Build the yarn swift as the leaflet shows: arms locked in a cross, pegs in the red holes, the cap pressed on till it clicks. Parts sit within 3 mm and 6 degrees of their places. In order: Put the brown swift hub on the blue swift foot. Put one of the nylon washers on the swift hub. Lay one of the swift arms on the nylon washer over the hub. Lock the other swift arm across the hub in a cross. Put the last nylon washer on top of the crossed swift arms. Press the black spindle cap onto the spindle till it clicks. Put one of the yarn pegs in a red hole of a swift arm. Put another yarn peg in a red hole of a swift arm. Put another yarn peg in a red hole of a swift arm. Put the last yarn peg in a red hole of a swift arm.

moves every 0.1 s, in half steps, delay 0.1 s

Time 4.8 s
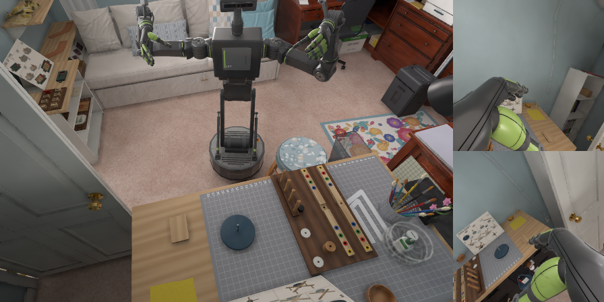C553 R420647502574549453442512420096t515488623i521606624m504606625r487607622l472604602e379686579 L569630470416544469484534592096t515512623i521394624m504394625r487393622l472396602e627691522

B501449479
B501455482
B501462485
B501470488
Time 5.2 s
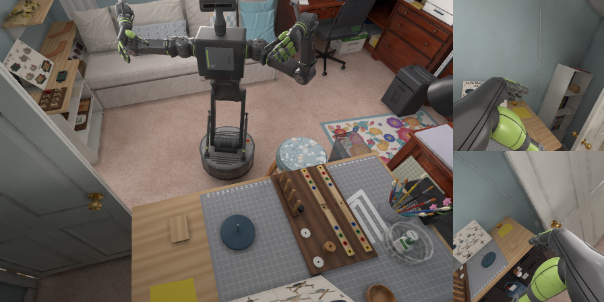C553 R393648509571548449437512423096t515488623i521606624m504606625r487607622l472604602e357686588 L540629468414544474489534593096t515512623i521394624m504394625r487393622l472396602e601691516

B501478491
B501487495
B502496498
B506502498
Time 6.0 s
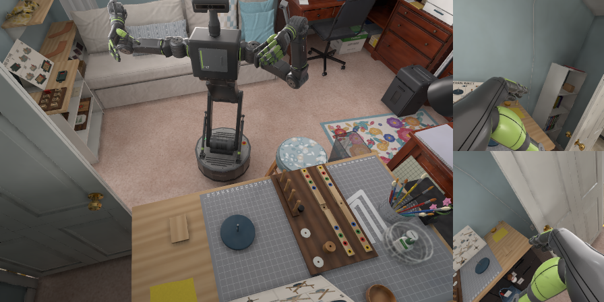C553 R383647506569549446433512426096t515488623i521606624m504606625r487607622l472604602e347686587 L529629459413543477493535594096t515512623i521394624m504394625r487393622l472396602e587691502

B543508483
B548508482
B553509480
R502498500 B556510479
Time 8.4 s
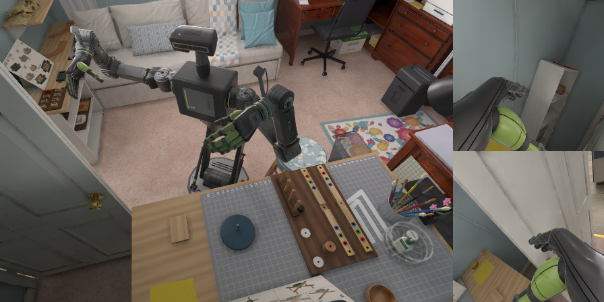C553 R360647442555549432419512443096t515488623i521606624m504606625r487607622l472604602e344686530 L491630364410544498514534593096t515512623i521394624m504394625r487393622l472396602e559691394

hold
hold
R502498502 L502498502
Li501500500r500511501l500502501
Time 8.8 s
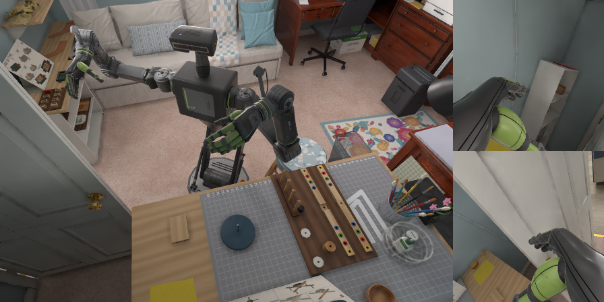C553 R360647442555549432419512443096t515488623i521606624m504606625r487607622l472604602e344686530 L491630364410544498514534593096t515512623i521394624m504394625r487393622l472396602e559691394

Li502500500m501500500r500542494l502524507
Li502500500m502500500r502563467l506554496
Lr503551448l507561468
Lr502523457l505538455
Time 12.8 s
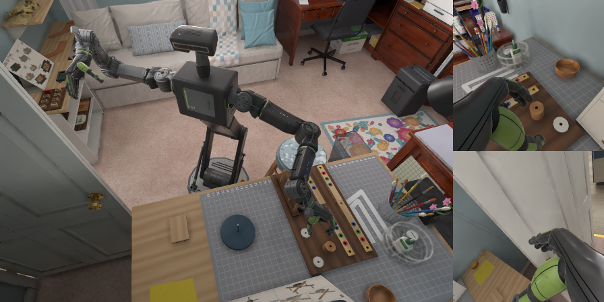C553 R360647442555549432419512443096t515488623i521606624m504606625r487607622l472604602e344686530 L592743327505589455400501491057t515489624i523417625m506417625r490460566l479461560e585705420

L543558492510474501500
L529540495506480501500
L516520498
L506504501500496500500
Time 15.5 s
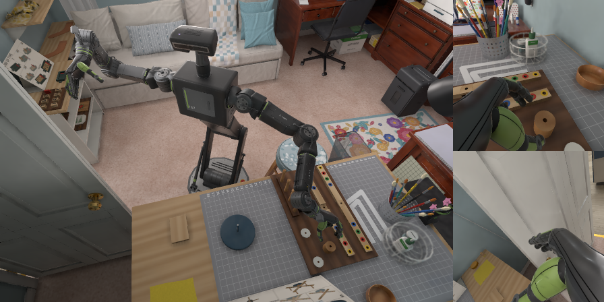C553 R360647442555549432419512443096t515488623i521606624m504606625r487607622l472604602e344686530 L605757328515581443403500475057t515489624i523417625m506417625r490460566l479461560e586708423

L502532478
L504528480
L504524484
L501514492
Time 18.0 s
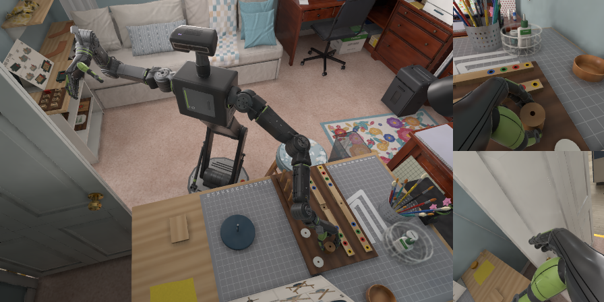C553 R360647442555549432419512443096t515488623i521606624m504606625r487607622l472604602e344686530 L606767321515581443403500475034t515479624i524431625m506430626r490460561l479460555e579717417

L498462502500502500500
L487462507500506500500
L473470511500512500500r500499498l500499498e524470517
L450474519500522500500
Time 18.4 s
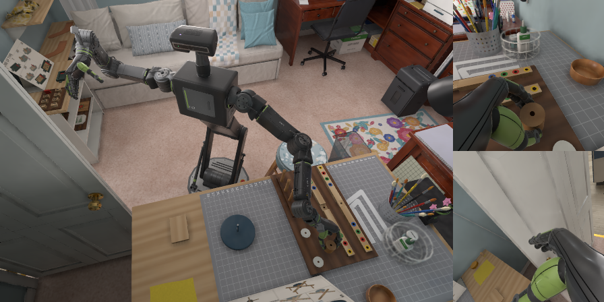C553 R360647442555549432419512443096t515488623i521606624m504606625r487607622l472604602e344686530 L605762321513581443403500477034t515479625i524431625m506430626r490459558l478459553e581714418

L429474525500530500500
L415476529500536500500t501484496r499499499
L410476531500538500500
L408476531502538502500
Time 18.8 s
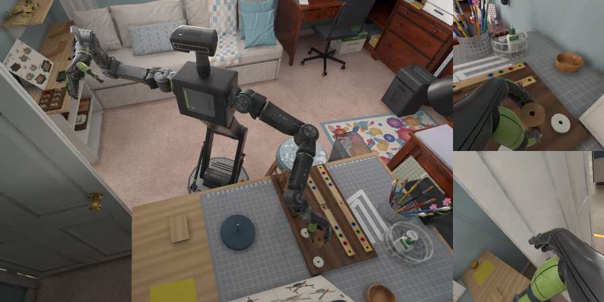C553 R360647442555549432419512443096t515488623i521606624m504606625r487607622l472604602e344686530 L590757326502581442400501497034t515479624i524431625m506430626r490458556l478459551e588705424

L408476531502540502500
L406476531500540500500
L406476531502540500500
L409476529502538500500
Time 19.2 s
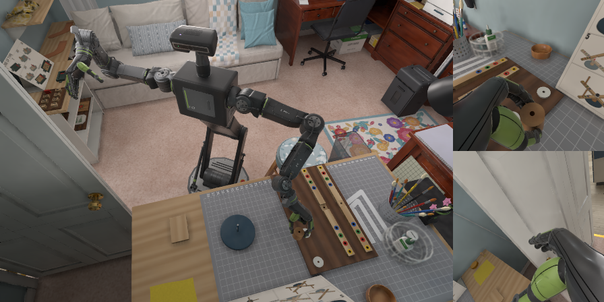C553 R360647442555549432419512443096t515488623i521606624m504606625r487607622l472604602e344686530 L570752333486582444403501526034t515479624i524431625m506430626r490458556l478459551e591694428

L409474529500538500500
L409476529500538500500
L409476529502540500500
L411476527502540502500
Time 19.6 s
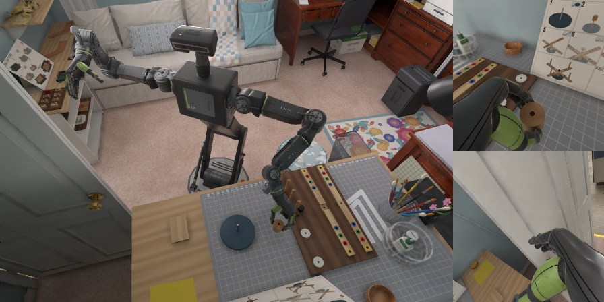C553 R360647442555549432419512443096t515488623i521606624m504606625r487607622l472604602e344686530 L550748339472582451414501551034t515479624i524431625m506430626r489458556l478459551e592689429

L411476527500538502500
L413478527500536500500
L419480526502534500500
L436482520502528500500
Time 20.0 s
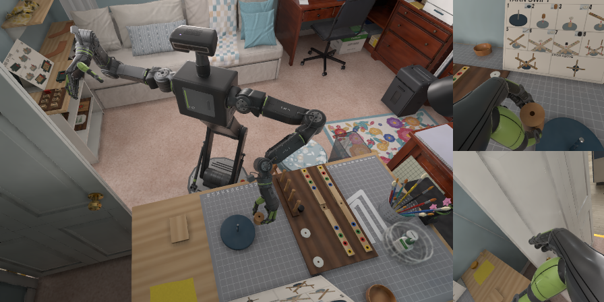C553 R360647442555549432419512443096t515488623i521606624m504606625r487607622l472604602e344686530 L528743346458583463434501576034t515479624i524431625m506430626r490458556l478459551e591693428

L456488514500518500500
L477492508500510500500
hold
hold
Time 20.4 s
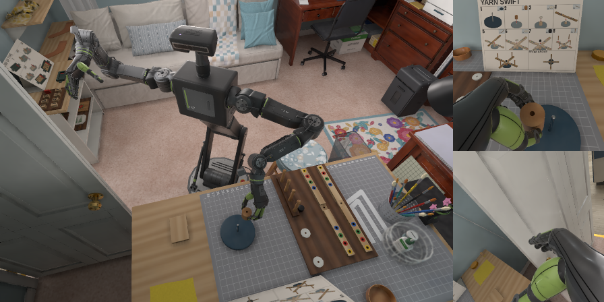C553 R360647442555549432419512443096t515488623i521606624m504606625r487607622l472604602e344686530 L519741349454583469444500583034t515479624i524431625m506430626r489458556l478459551e591696427

hold
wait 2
L502500500
hold
L502500502
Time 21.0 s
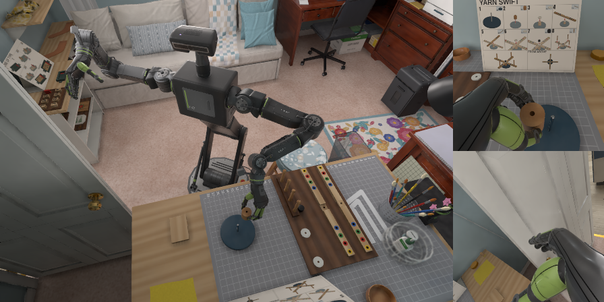C553 R360647442555549432419512443096t515488623i521606624m504606625r487607622l472604602e344686530 L519741349454583469444500583034t515479624i524431625m506430626r490458556l478459551e591696427

hold
hold
L485502488
L468504475498500498500
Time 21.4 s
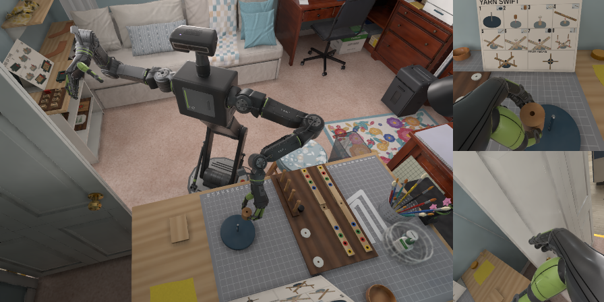C553 R360647442555549432419512443096t515488623i521606624m504606625r487607622l472604602e344686530 L519741349454583469444500583034t515479624i524431625m506430626r489458556l478459551e590698426

L459508470
L461508472498500496500
L472508479
L485508488
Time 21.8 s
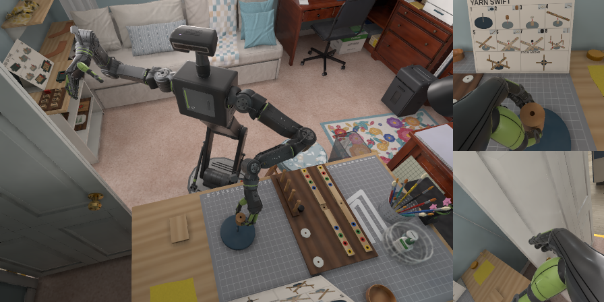C553 R360647442555549432419512443096t515488623i521606624m504606625r487607622l472604602e344686530 L512743343456584469444502583034t515479624i524431625m506430626r489458556l478459551e583712421

L496510496
L500508496
L500510498
L502512500
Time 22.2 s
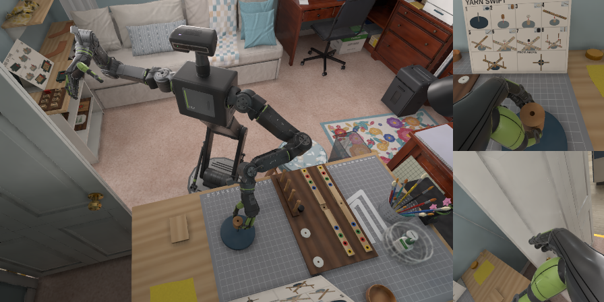C553 R360647442555549432419512443096t515488623i521606624m504606625r487607622l472604602e344686530 L510746340456584468444502583034t515479624i524431625m506430626r489458556l478459551e580716419

L502508502
hold
hold
hold
hold
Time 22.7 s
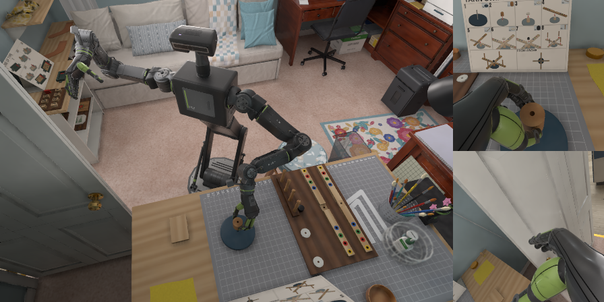C553 R360647442555549432419512443096t515488623i521606624m504606625r487607622l472604602e344686530 L510747340456584468444502583034t515479624i524431625m506430626r489458556l478459551e580716419

L502516502t500484497i498509498m501508497r500499500
L502536502e500506504
L502548502502500500500e498510504
L502550502e495516506
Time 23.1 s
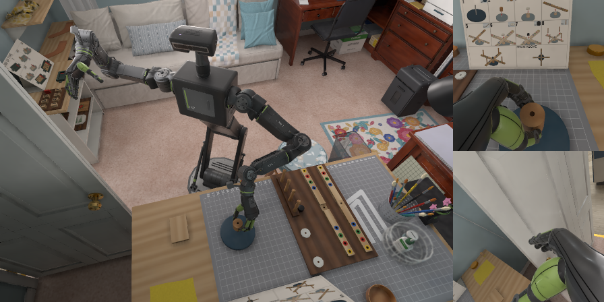C553 R360647442555549432419512443096t515488623i521606624m504606625r487607622l472604602e344686530 L510754340456584468444502583034t514479624i523431625m507430625r490457556l478459551e580718420

L502552504e493520507
L500548504e493520505
L500538504
L500524504t501488498i499507498m500506498
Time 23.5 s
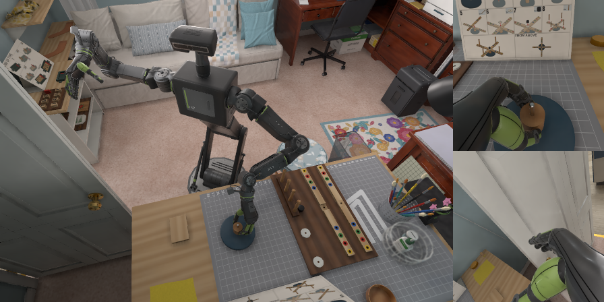C553 R360648442555549432419512443096t515488623i521606624m504606625r487607622l472604602e344686530 L510764340456584469444502583034t515479624i523431626m507430625r490457556l478459551e579722421

L500510504t500496500i500502500m500502500
Lt500501500i500499500m500499500
Lt500503500i500497500m500497500
Lt500505500i499496500m500495500
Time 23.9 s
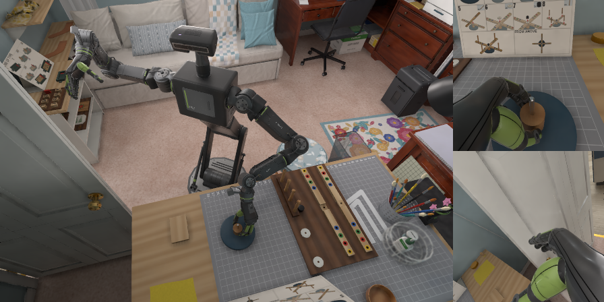C553 R360647442555549432419512443096t515488623i521606624m504606625r487607622l472604602e344686530 L510766341456584469444502583037t515480625i524429626m507428626r490457556l478459551e579722422

Lt500512499i499486499m500487499r500502503l500500503
L502498500t500508500i500488500r500502506l500501503
Li501493500m500493500r500501504l501502506
Lm500499500r500500502l501501503
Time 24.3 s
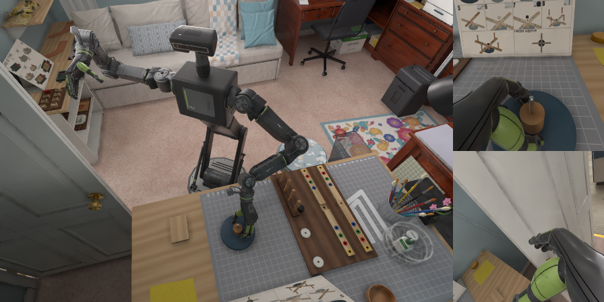C553 R360647442555549432419512443096t515488623i521606624m504606625r487607622l472604602e344686530 L510766341456584469444502583059t515490624i523416626m507416625r490459560l478459554e579722422

Lr500500502l500500503
L504494502l500500502
L509480507r500500502
L517466514r500500502
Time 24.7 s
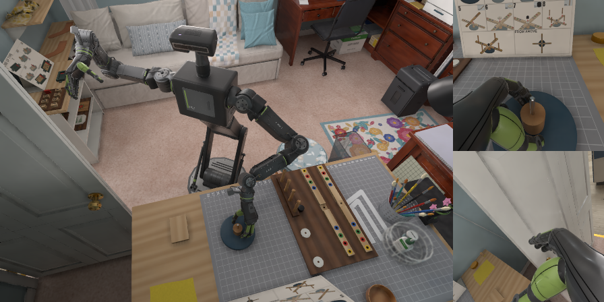C553 R360647442555549432419512443096t515488623i521606624m504606625r487607622l472604602e344686530 L510765341456584469444502583059t515490624i524416626m507416625r490459563l478460558e579722422

L521460514r500500502l501500501
L519464514r500500502
L511478509
Lr500501501l500501501
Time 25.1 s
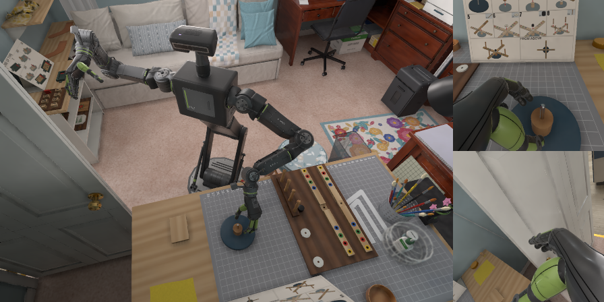C553 R360647442555549432419512443096t515488623i521606624m504606625r487607622l472604602e344686530 L514758344456584469444502583059t515490624i524416626m507416625r490459565l479460559e584715423

Lr500501501
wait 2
Lt500502500i499497500m499505499
Lt500509501i496490501m498521489
Lt500517500i494483500m498534472
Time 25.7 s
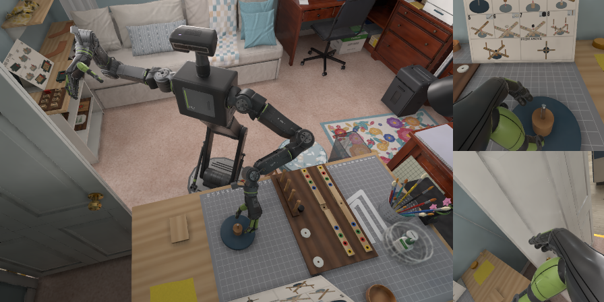C553 R360647442555549432419512443096t515488623i521606624m504606625r487607622l472604602e344686530 L514758344456584469444502583059t515490624i524416626m507417625r490460566l478461560e584715423

Lt500519498i494483498m500533458
Li498489497m499517466
Li498494498m501506479
Li497498499m501501491
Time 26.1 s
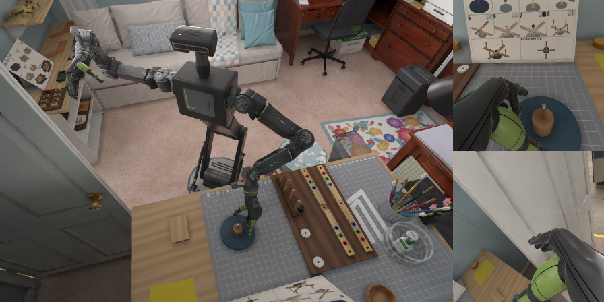C553 R360647442555549432419512443096t515488623i521606624m504606625r487607622l472604602e344686530 L514758344456584469444502583070t514511623i518397625m505456581r490460566l478461560e584715423

Lm501501495
hold
hold
hold
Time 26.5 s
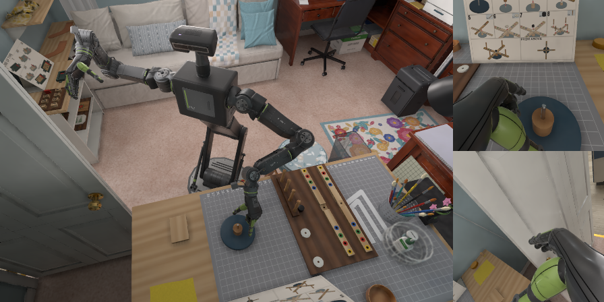C553 R360647442555549432419512443096t515488623i521606624m504606625r487607622l472604602e344686530 L514758344456584469444502583071t515512623i515395624m506457574r490460566l478461560e584715423

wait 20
L522494500502492498500t501492501i500504501
L544490500504482496500t501484501i500511502
L566486499506474497500t500484497i500512501
L579484498509468495500t500487491i500513495
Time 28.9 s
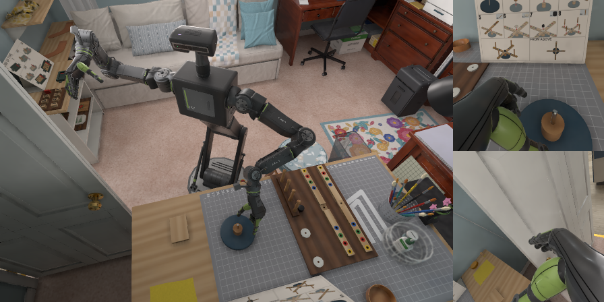C553 R360647442555549432419512443096t515488623i521606624m504606625r487607622l472604602e344686530 L520757343460586467437501578056t516500624i515403626m506457574r490460566l478461560e585712424

L589482497511464495500t500491489i500511491
L591482499511464495500t500497495i500507490
L591482497511464493500t500496493i500504492
L589482497511464493500i500502496
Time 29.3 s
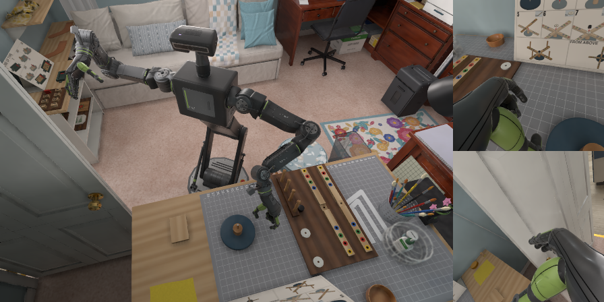C553 R360647442555549432419512443096t515488623i521606624m504606625r487607622l472604602e344686530 L540753343472589464419499559038t515489615i515417616m506457574r490460566l478461560e589704426

L585484497511464493500t500494495i500503501m500500499r500500499l501499499
L579488498511464493500t500500499i500501497m500499500r500499500l501500500
L569494497511464493500t500498501i500503499m500499500
L562500498511464493500t500496500i501505498m500500498r500500498l500500498e489516487
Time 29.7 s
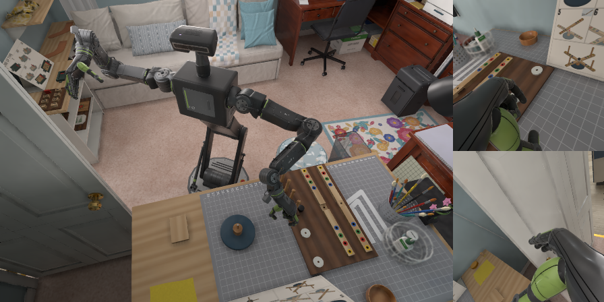C553 R360647442555549432419512443096t515488623i521606624m504606625r487607622l472604602e344686530 L559751342488593467405499532033t516486610i515420612m506456574r490459566l479461560e589701425

L573512497511464495500t500501500i500499499m500501500r500501500l500499500e493510491
L587522497510464497500i500498498r500500501l500500501e494512495
L587536497510466499500l500500501
L577544498508468499500
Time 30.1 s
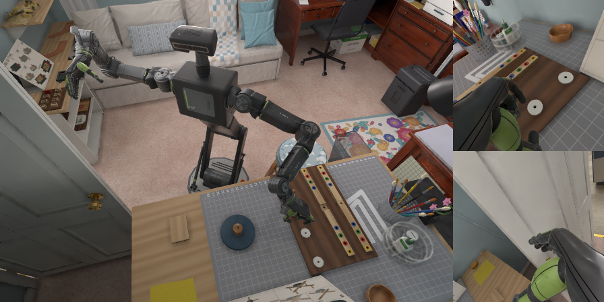C553 R360647442555549432419512443096t515488623i521606624m504606625r487607622l472604602e344686530 L575754341497596471400499509032t516486610i516420611m506457574r490460566l479461560e588703424

L556540500508476499500
L534528499506484499500
L516512500502490498500
L504502502
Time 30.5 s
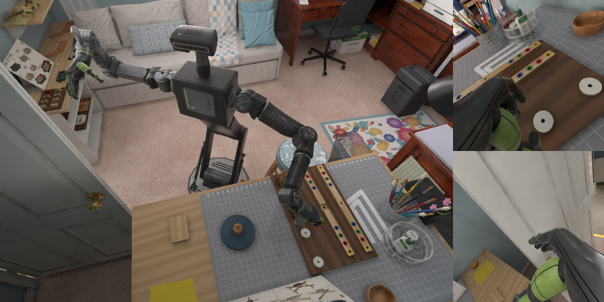C553 R360647442555549432419512443096t515488623i521606624m504606625r487607622l472604602e344685531 L586762340501597476400499493033t516486610i516420610m506457574r490460566l479461559e585709422

hold
hold
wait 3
L500496500
hold
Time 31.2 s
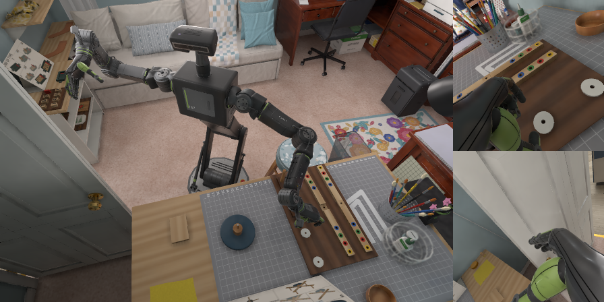C553 R360647442555549432419512443096t515488623i521606624m504606625r487607622l472604602e344685530 L586762341502597476400500492033t516486610i516420610m506457574r490460566l479461559e585709422

hold
hold
L500514498500506500500
L499528494500514500500
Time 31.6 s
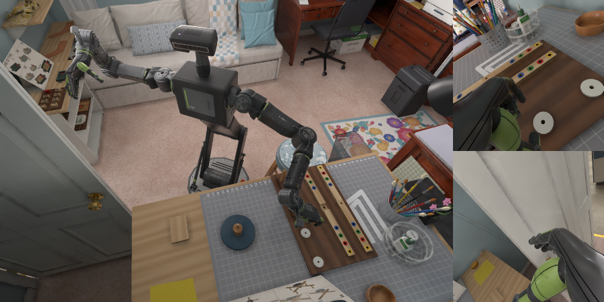C553 R360647442555549432419512443096t515488623i521606624m504606625r487607622l472604602e344685530 L586763340501597476400500494033t516486610i516420610m506457574r490460566l479461559e585710422

L501536492500516500500
L501534490500516500500
L501532494
L500526496498504500500
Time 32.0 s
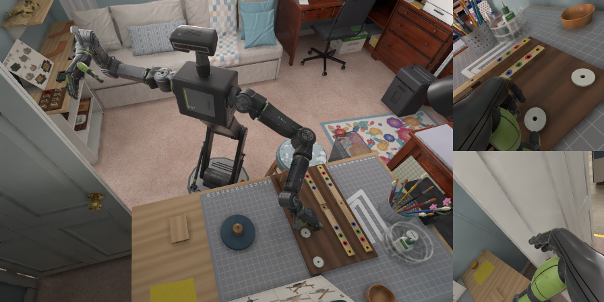C553 R360647442555549432419512443096t515488623i521606624m504606625r487607622l472604602e344685530 L585770338499597476400500504033t516486610i516420610m506457574r490460566l479461559e585711422

L500522498
L500520500
L500512502
hold
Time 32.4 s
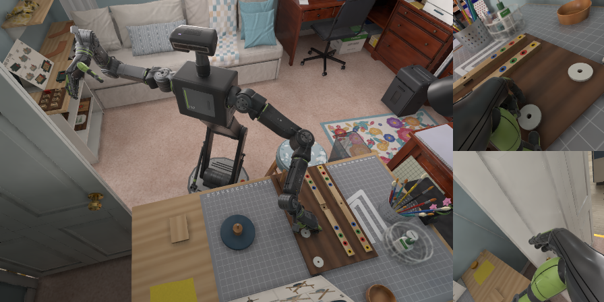C553 R360647442555549432419512443096t515488623i521606624m504606625r487607622l472604602e344685530 L585774337499597475400500505033t516486609i516420610m506457574r490460566l479461559e583714422

Lt500495497i500505497
Li501505497
hold
Lt500495500i500505500
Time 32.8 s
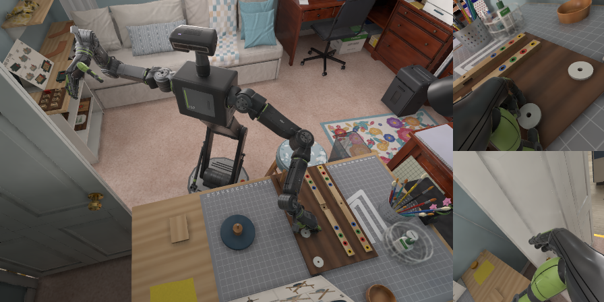C553 R360647442555549432419512443096t515488623i521606624m504606625r487607622l472604602e344685531 L585775337499597476400500505026t516482606i516424607m506457574r490460566l479461559e583714422

Li500505500
hold
Li500505500
Lt499501500i500501500
Lt500498499i501503499m500499498r500500498l500500499
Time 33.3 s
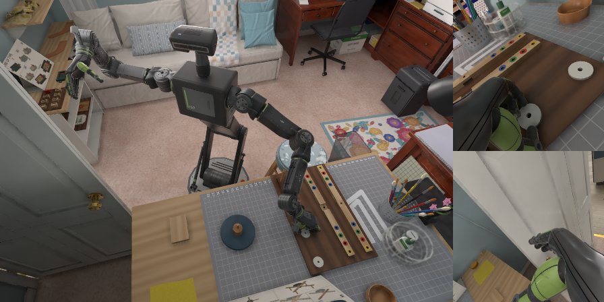C553 R360647442555549432419512443096t515488623i521606624m504606625r487607622l472604602e344685530 L585775337499597475400500505021t517479607i517430608m506457574r490460566l479461559e583714422

Lm500500497r500500497l500500497
Lt500495499i500504499m500500497
Li500505499m500500497r500500497l501499497
Lm500500497r500500497
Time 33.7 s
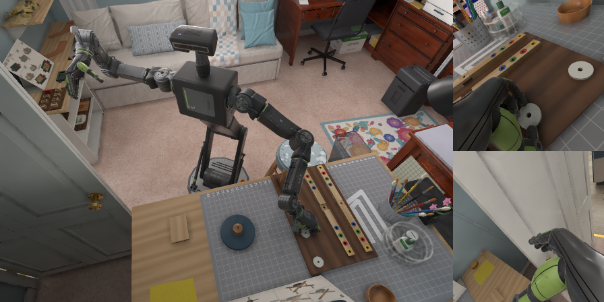C553 R360647442555549432419512443096t515488623i521606624m504606625r487607622l472604602e344685530 L585775337499597476400500505021t517479606i517429607m506457571r490460563l478461557e583714422

Li501506498m500500497l501499498
Lt500495499m500500497r500500497l500500498
L500494502
L500484502i501507498m500500497r500499497l500500498
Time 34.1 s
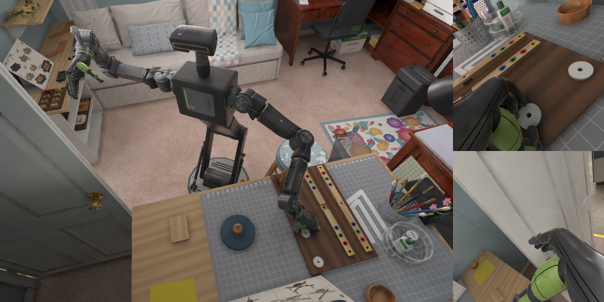C553 R360647442555549432419512443096t515488623i521606624m504606625r487607622l472604602e344685530 L585775338499597476400500505021t517478607i517429608m506456567r490460560l479460554e583714422

L500474500i501506498l500499498
L500470500t500497499i501504499m500499498r500499498
L496470502500502500500t500498499m500499500r500499499
L490470503500506500500m500499501r500499501l500500501
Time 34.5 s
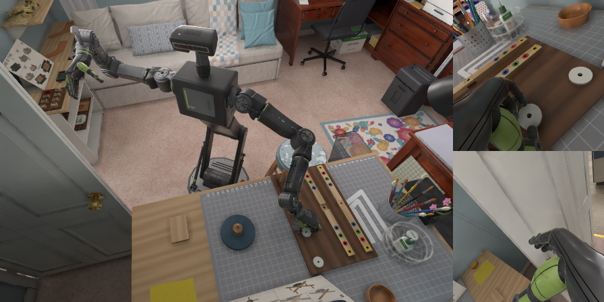C553 R360647442555549432419512443096t515488623i521606624m504606625r487607622l472604602e344685530 L585770337499597476400500505021t517479607i517430608m506456564r490458557l478459552e584712422

L478464504500512500500m500500502
L459452508500520500500
L437450510500526500500
L420460512500530500500
